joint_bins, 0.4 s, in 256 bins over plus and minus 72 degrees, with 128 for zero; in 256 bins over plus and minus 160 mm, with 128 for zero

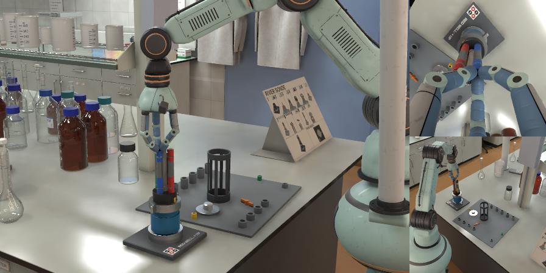R joints -35 32 81 -3 64 20, 464 322 1071, -1 0 -100, 96 28 -1, 3, tips 0 -10 147, 8 5 146, -9 5 146. Torso joints 313. Base. Camera -303 1311 1446, 52 -81 -27, -84 -54 1

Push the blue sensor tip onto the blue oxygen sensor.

128 128 128 128 128 128 7 128 128 128 128 128 128 128 128 128 128 128 128 128
